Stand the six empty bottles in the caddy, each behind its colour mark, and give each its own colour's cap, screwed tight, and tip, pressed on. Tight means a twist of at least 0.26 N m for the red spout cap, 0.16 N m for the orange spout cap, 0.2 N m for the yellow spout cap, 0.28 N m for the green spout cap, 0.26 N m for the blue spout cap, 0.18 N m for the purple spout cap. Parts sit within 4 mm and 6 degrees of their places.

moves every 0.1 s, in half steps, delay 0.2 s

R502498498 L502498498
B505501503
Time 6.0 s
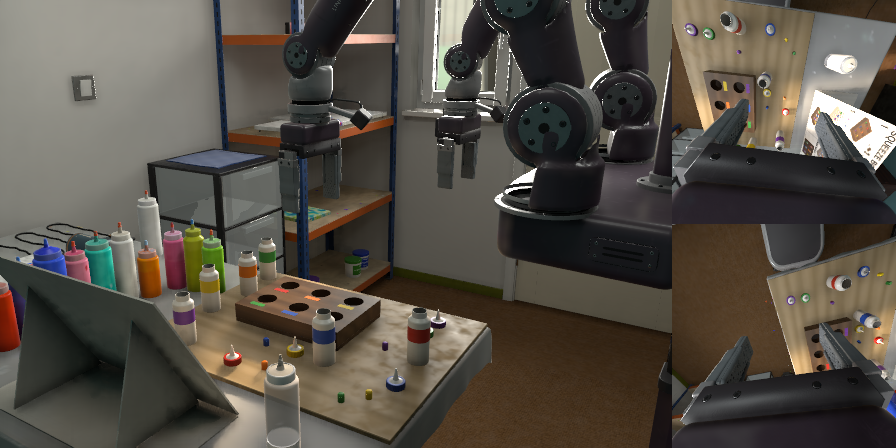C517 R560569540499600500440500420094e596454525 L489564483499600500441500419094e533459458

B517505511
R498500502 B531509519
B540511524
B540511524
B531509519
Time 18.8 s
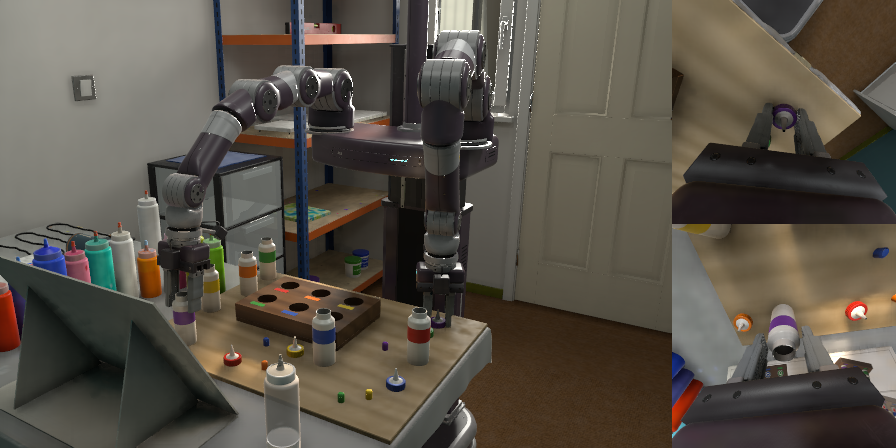C517 R422628520494599489586500450049e456533576 L553646536500600500600500491032e549520525

hold
hold
R500498502500500500480
hold
hold
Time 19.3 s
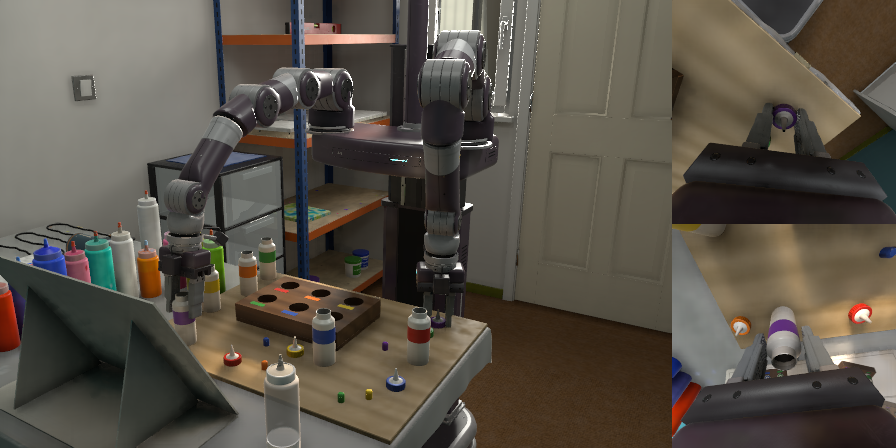C517 R422630520493599488586500450049e456534576 L553646536500600500600500491032e549520525

hold
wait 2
R518470504500498500500
R538446506500494500500
R576448509500488500500
R609464514500482498500
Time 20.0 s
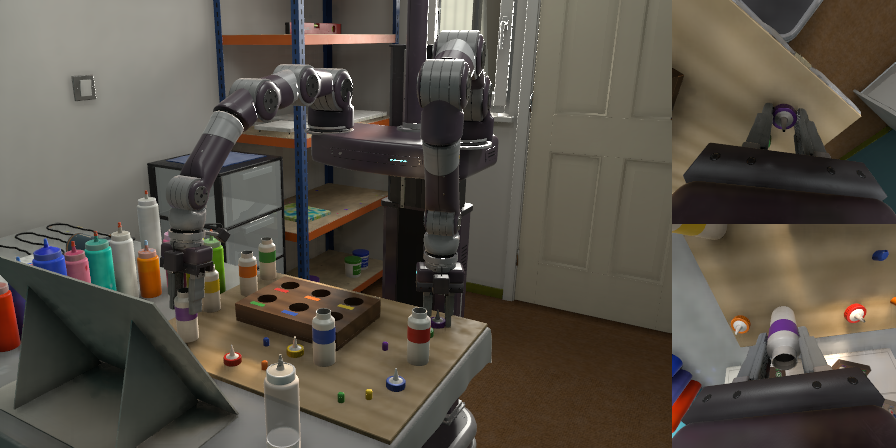C517 R424626520493599487587500450040e456531576 L553646536500600500600500491032e549520525

R625472515502476498500 L502498500
R628474514502474498500
R628476514500474498500
R625476515500474498500
R625476515502472498500
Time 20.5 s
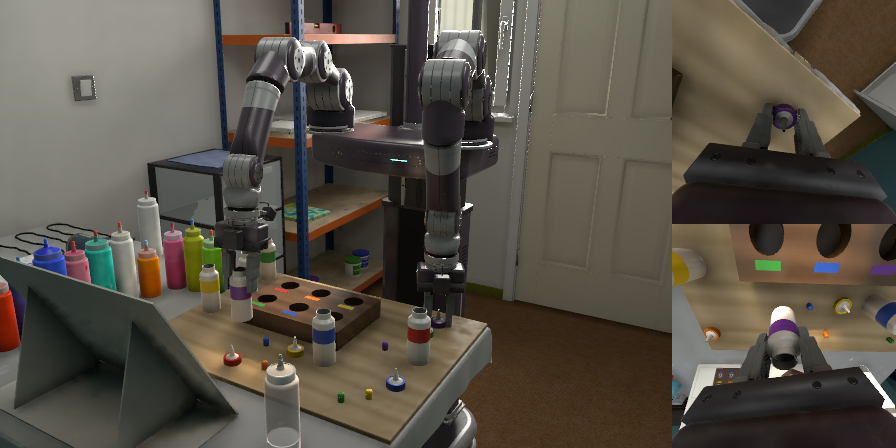C517 R454617522495599486595500468040e471510574 L553646536500600500600500491032e549520525

R625476515502472498500
R625476515500472498500
R617484515500472498500
R583508513500480498500
R545530507500488498500
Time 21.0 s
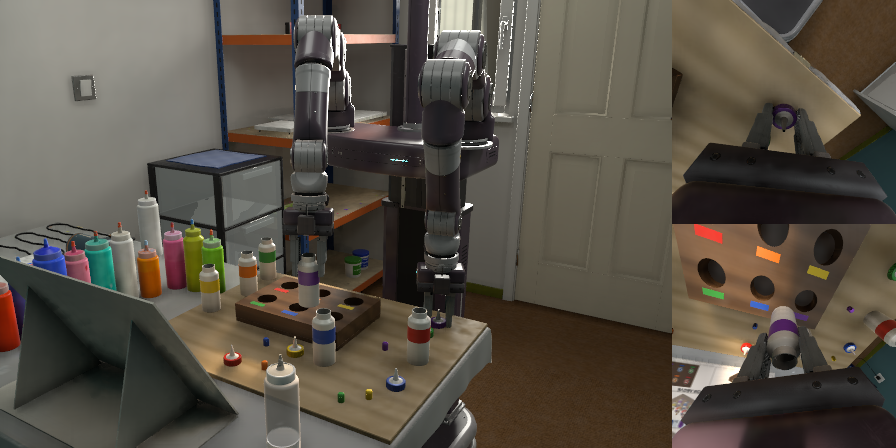C517 R488611525498599486600501493040e490499575 L553646536500600500600500491032e549520525

R518526504
R504510503
hold
hold
R500506502
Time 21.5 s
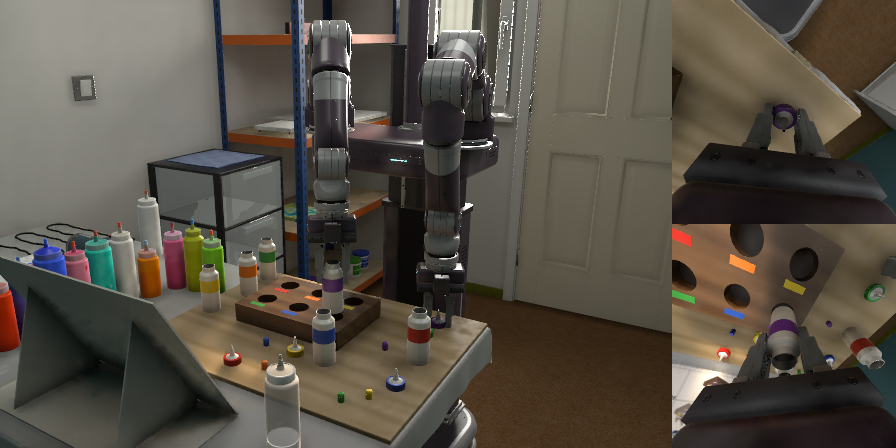C517 R497616526500599486600500501040e497502574 L553646536500600500600500491032e549520525

R498516500
R498522500
R500524502
R500528502
R501534504
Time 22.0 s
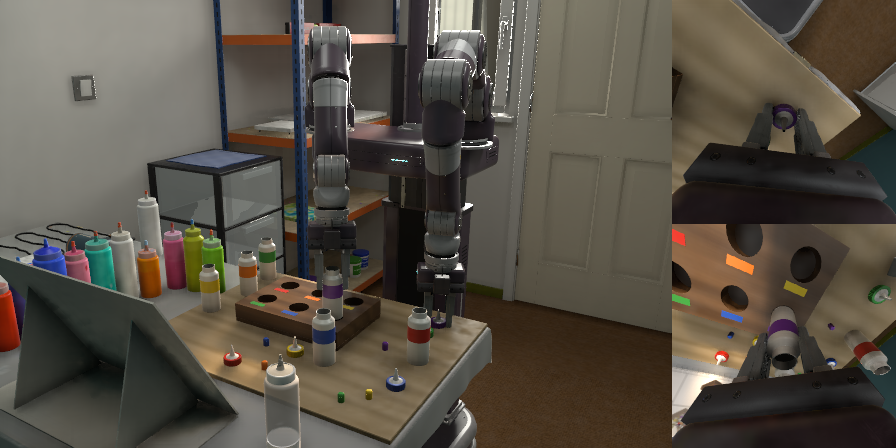C517 R497620526500599486600500501040e497505573 L553646536500600500600500491032e549520525

R499530504
R500520502
hold
R500500502
hold
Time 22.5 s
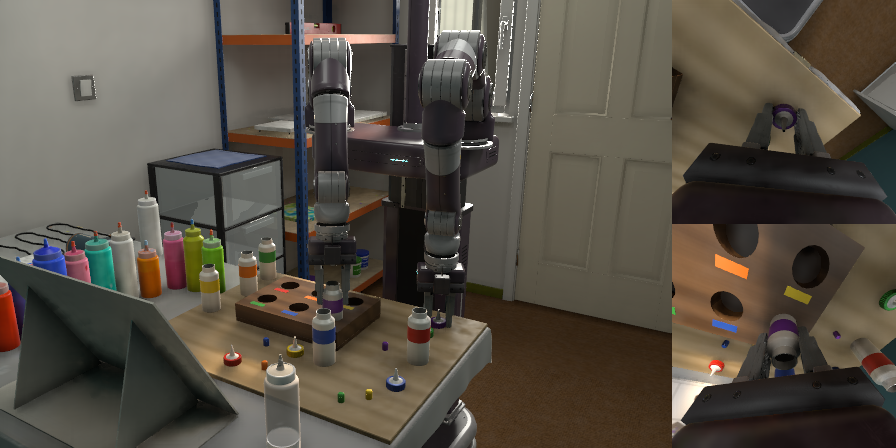C517 R497627526500599487600500501040e497512571 L553646536500600500600500491032e549520525

hold
R500500502500500500516
hold
R500498502
hold
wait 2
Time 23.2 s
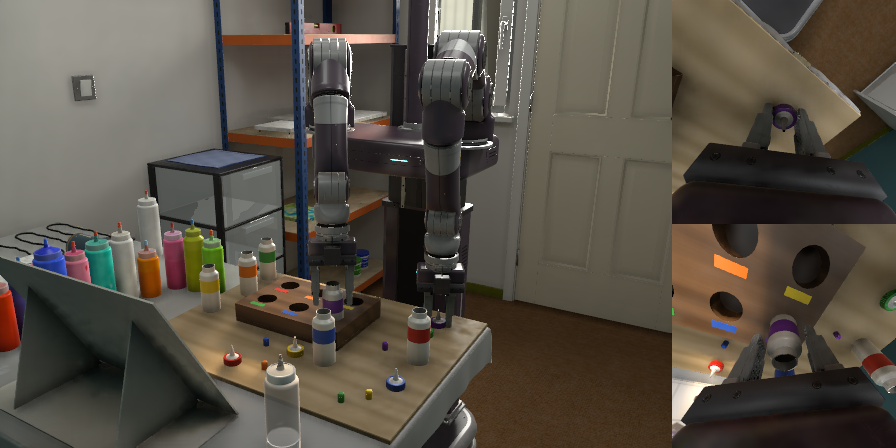C517 R497628526500599486600500501056e497512571 L553646536500600500600500491032e549520525

R500502500476500499500 L496464501500470500500
R500504498451500498505 L488430500500438498500
R500504502443500499500 L462418498500426498500
R500502502443500499500 L434422493500424500500
R500500502441500498500 L413432487500424500500
R500500502441500498500 L404442483500424500500
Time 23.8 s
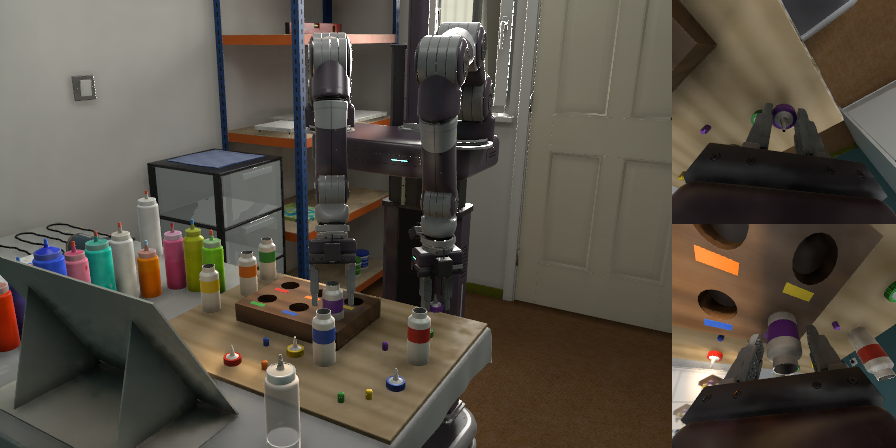C517 R497629525500592460600500501061e497511573 L550634535500600500596500528032e546508529

R500500502443500499500e500570490 L402448482500424500500e474472527
R502498502447500500503 L404448483500422500500
R501498504464500499500 L400446482500418500500
R501498506484500499496 L398446481498416500500
L397448485498414500500
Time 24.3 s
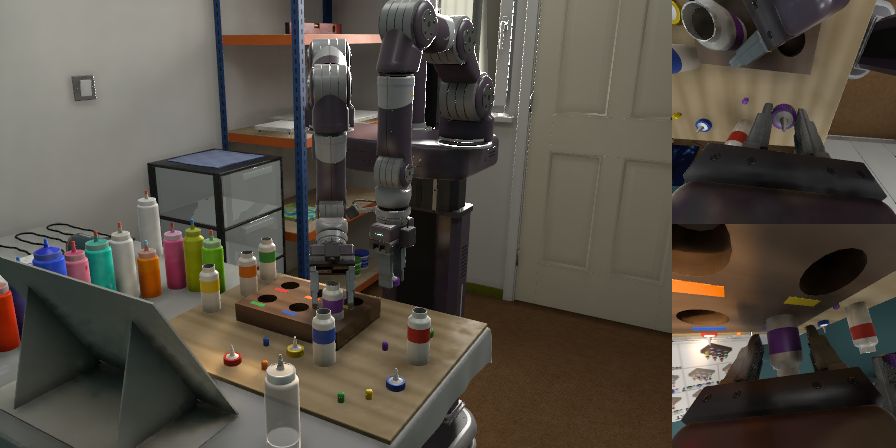C517 R497629525500560420600500501064e497526572 L525618531500600500554500584032e532492541

R500498502 L403452487500412500500
L427484487500416502500
L456518493500426502500
L480522498498456502500
L496508499498484502500
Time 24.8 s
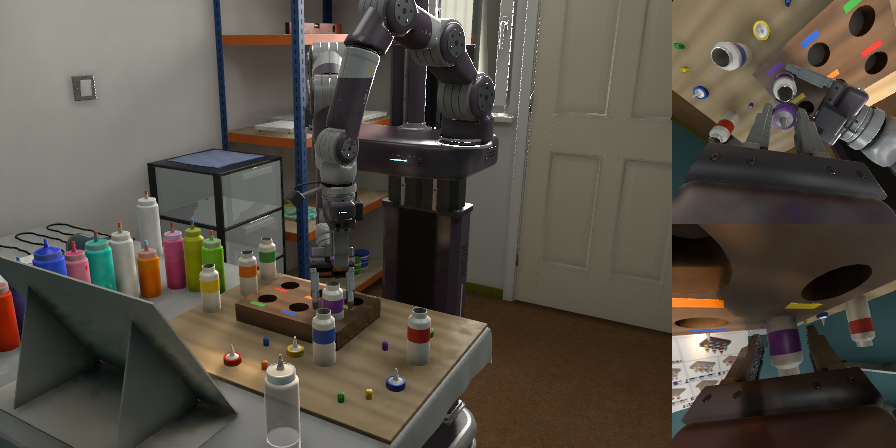C517 R497629525501554416600500501060e497529573 L499607527501600500476500597032e524489549

hold
hold
R502498502 L502516502
R501498504 L502532502
L502530500500500500500
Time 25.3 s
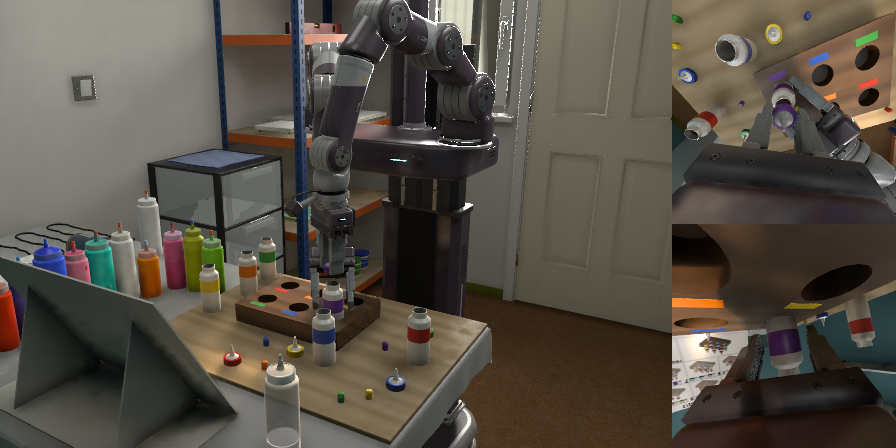C517 R497629525501554416600500501060e497529573 L497610526500600500457500590032e522491548

L504522501
L502516502
R500498502500500500469 L502512502500508500500
L502508502500548500500
L502502502500592500500
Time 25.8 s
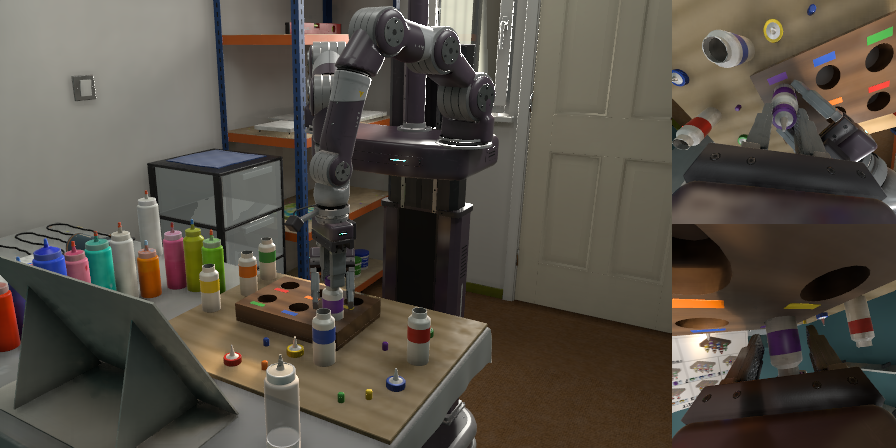C517 R497629525501554416600500501060e497529573 L497617526500600500457500590032e520497546

L501502504500614500500
L501502504502618500500
L501502504502618500500
L502502502502618500500
L502502502500618500500
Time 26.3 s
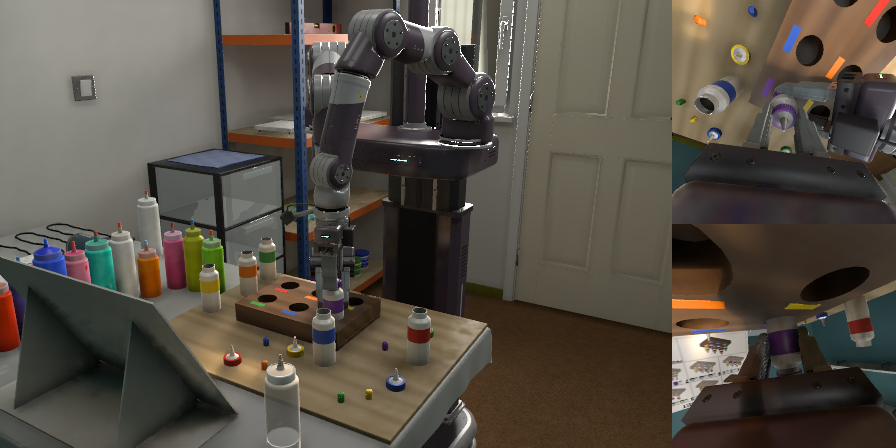C517 R497629526501554416600500501040e497529573 L497618526500600500534500594032e520498546

L502502502500618500500
L502502502502618500500
L504502503502618500500
L504502503500618500500
L503502505500618500500
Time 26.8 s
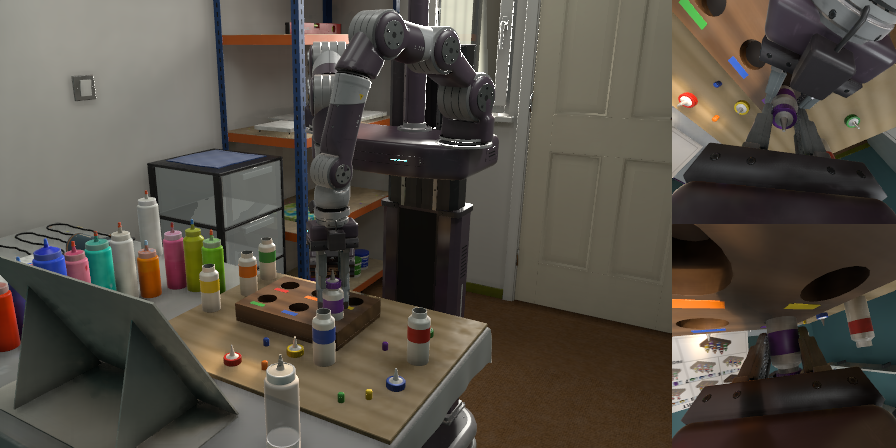C517 R497629526501555416600500501040e497529573 L497619526500600500599500511032e520498546

L502502502500618498500
L502502502500618498500
L502502502500620500500
L504502503500618500500
L502502502500618500500
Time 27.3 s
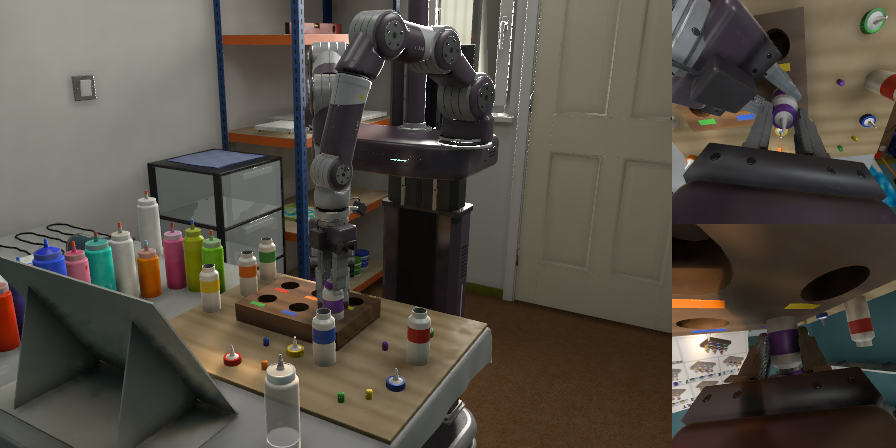C517 R497629526501555416600499501040e497529573 L497619526500600500554500416032e520498546

L502502502500618500500
L502502502500618500500
L502502502500618500500
L502502502500618500500
L502502502500618500500
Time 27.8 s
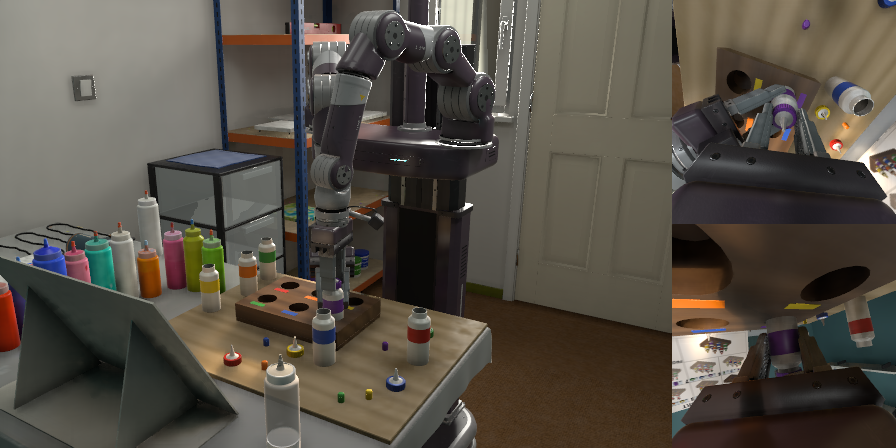C517 R497629526501554416600500501040e497529573 L497619526499600500449500414032e520499546

L502502502500618500500
L502502502500618500500
L502502502500618500500
L501502504500610500500
L501502504500568500500
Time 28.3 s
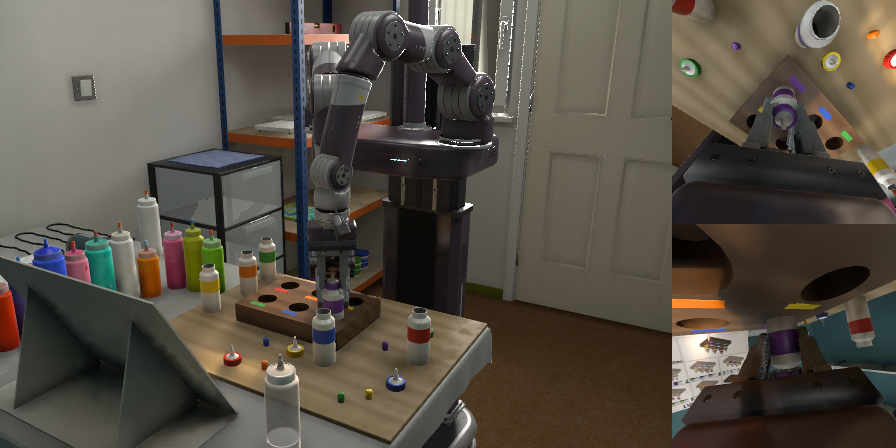C517 R497629526501554416600500501040e497529573 L497619526500600500400500507032e520499546

L502502502500526500500
hold
hold
L502502502500500500514
L502502502500500500511
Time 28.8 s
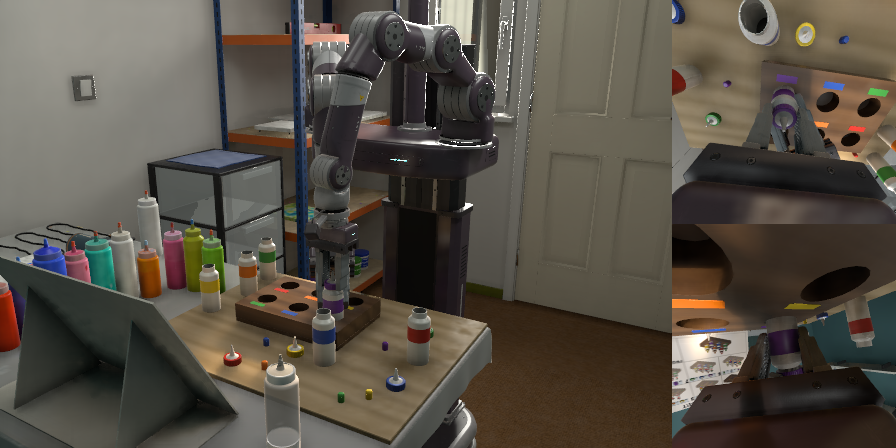C517 R497629526501554416600500501040e497529573 L497619526500600500418500557032e520499546

R502498502
hold
L501496504500492500500
L501496504500452500500
L502496502500408500500
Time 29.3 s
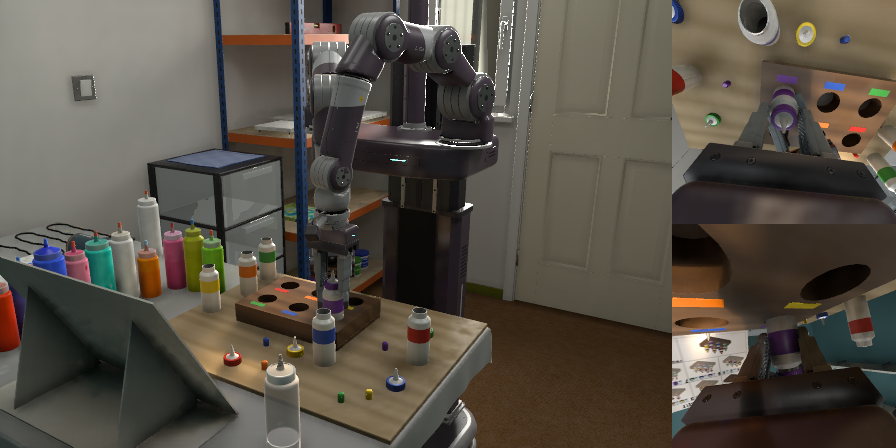C517 R497629525501554416600500501040e497529573 L497620526500600500418500557043e520499546

L502498500498388500500
L500498502498386498500
L499498504500384498500
L502498502500386500500
L502498500498386500500
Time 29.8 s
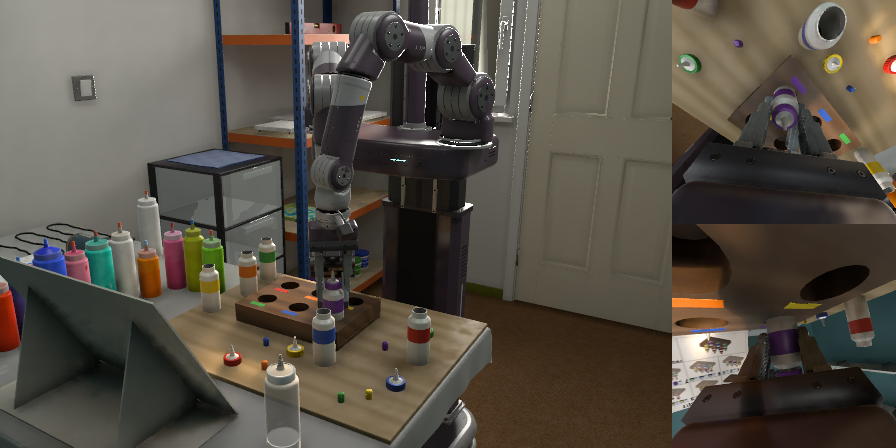C517 R497629525501554416600500501040e497529573 L497619526500600500402500481043e520499546

L500498502498384500500
L500498502500384500500
L500498502500386500500
L502498502500386500500
L502498502500386500500
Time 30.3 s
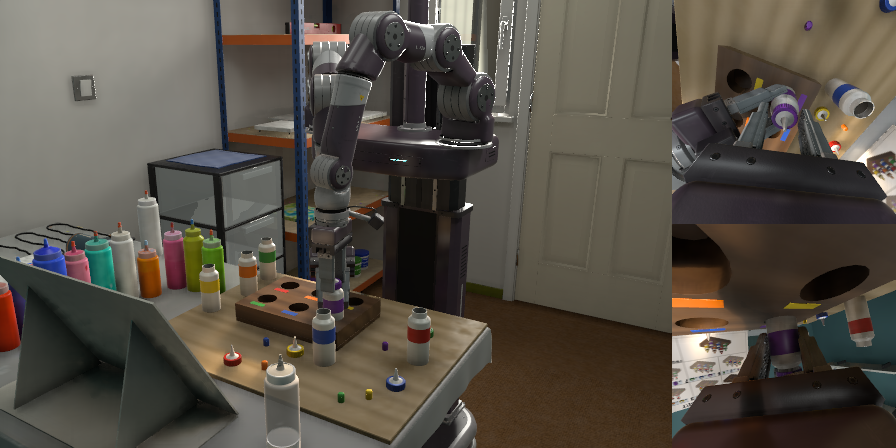C517 R497629525501554416600500501040e497529573 L497619526500600500472500404043e520499546

L500500502500386498500
L500500502500384498500
L500498502498386500500
L502498502498386500500
L502498502500384500500
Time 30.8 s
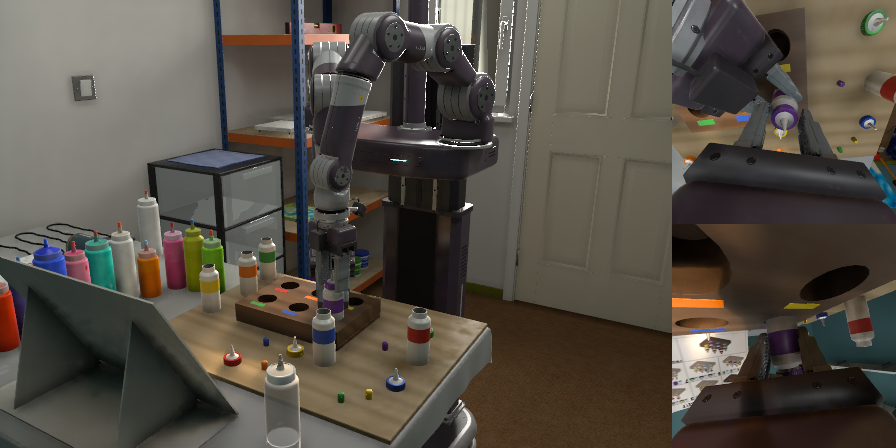C517 R497629525501554416600500501040e497529573 L497619526500600500572500431043e520499546

L500498502500384500500
L500498502498386500500
L502498502498394500478
L502498502500434500500
L502498502500476500500
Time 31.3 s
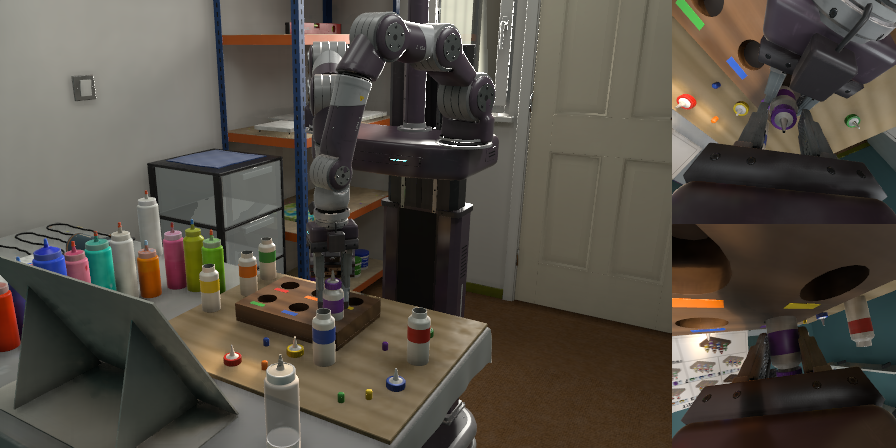C517 R497629525501554416600500501040e497529573 L497619526500600500595500532043e520499547

hold
L502498502500508500500
L502498502500550500500
L502500502500592500500
L502500502500612500500
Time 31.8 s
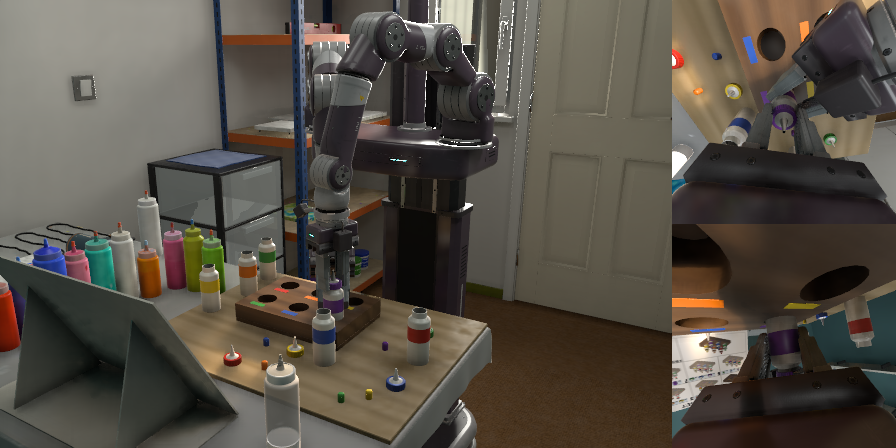C517 R497629525501554416600500501040e497529573 L497619526500600500582500557033e521499547

L502498502502616500500
L500498502502616500500
L500498502500614500500
L500500502500614500500
L502500502502614500500
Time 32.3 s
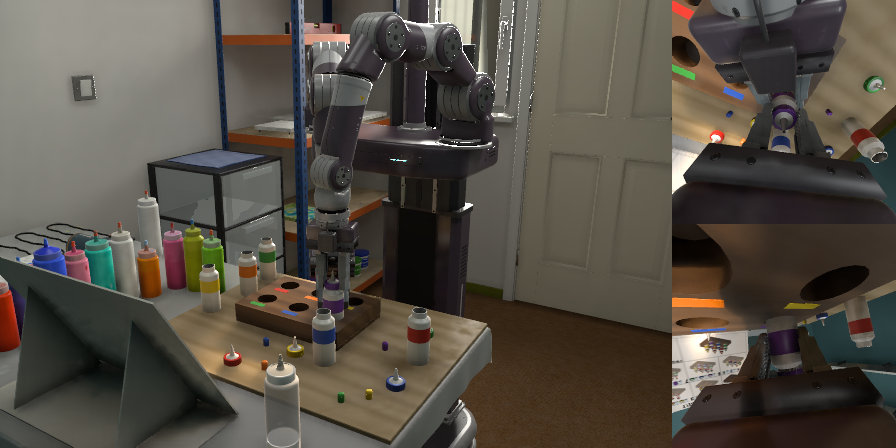C517 R497629526501555416600500501040e497529573 L497619526500600500592500462033e521499547

L502498502502616500500
L502498502500616500500
L500500502500614500500
L499500504502614500500
L499500504502616500500
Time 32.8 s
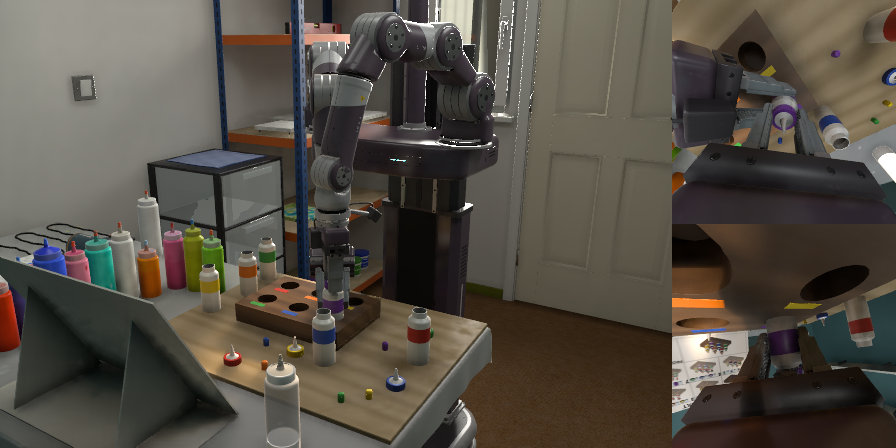C517 R497629526501555416600500501040e497529573 L497619526500600499509500400033e521499547

L501500504500616500500
L501500504500614500500
L501500504502614498500
L501500504502614498500
L501500504500616500500
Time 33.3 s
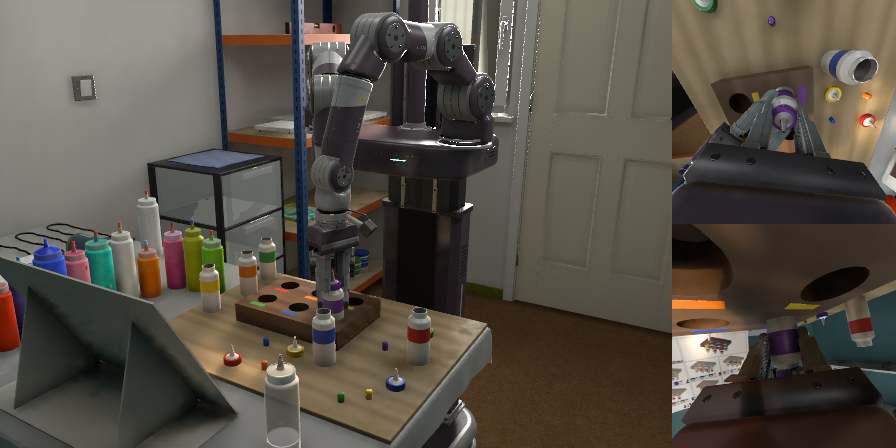C517 R497629526501554416600500500040e497529573 L497620526499600499416499446033e521499547

L503500505500616500500
L503500505500610498500
L504500503500572498500
hold
hold
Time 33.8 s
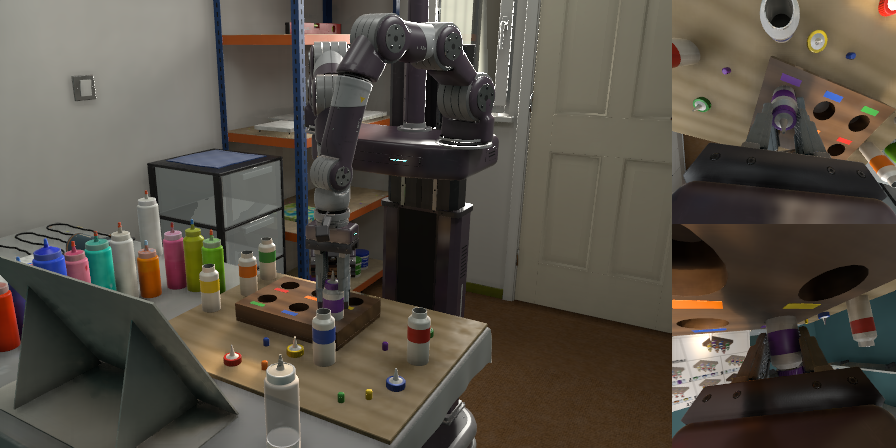C517 R497629525499554416600500498042e498529573 L497620526500600500411500546033e521500547

L502500502500504500500
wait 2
R500498502500496500519 L502500502500504500514
L502500502500504500513
L502500502
hold
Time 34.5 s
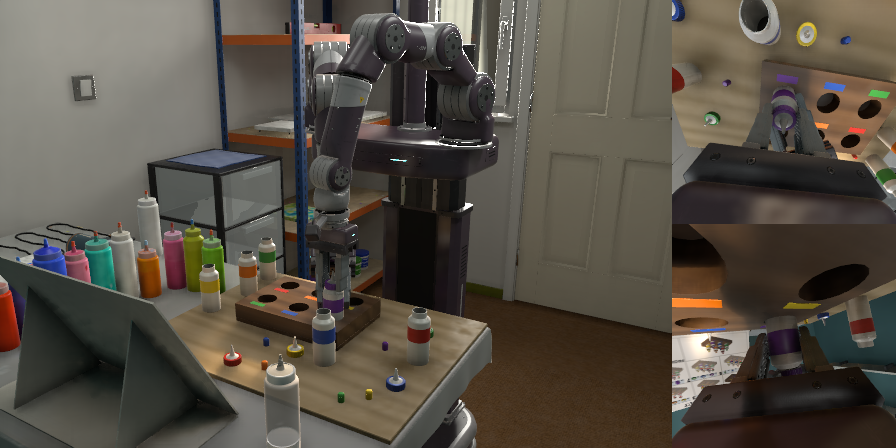C517 R497629525499555416600500500058e498529573 L497620526500600500417500556040e521500547

hold
hold
hold
hold
hold
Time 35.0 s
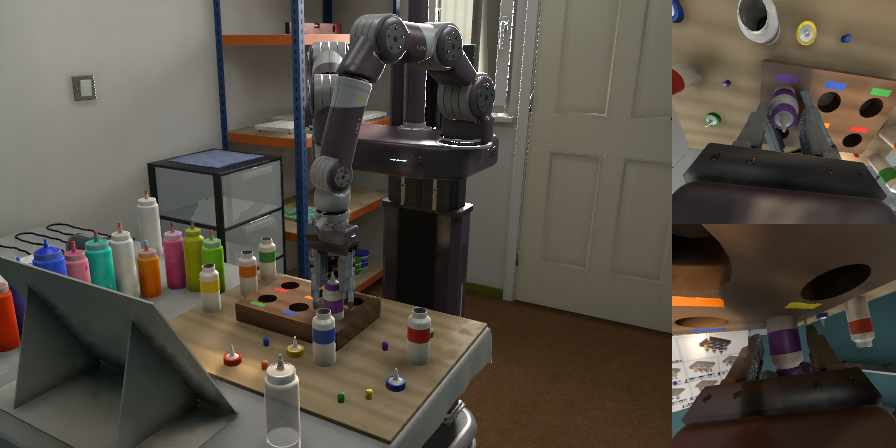C517 R497629525501555416600500501060e497529573 L497620526500600500418500557045e521500547

L503466496500470500500
R500494502502500500500 L509438486500440500500
R500476498514500501500 L524454460500416500500
R498458487529502500504 L540488435500400500505
R496454460541502500500 L546516422500394500500
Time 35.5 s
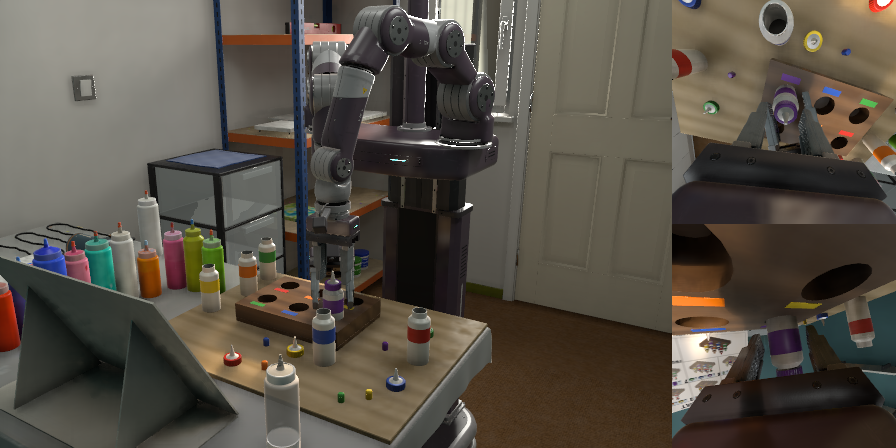C517 R497628525501555417600500501060e497528573 L498613525500600500407500538045e523495547

R492458437549502502500 L547532420500394498504
R488460428555502501500 L547536418498394498500
R488458426555502501500 L549536418498392498500
R488460428553502500500 L549536418498392500500
R489468434551504500503 L550536416496392499500
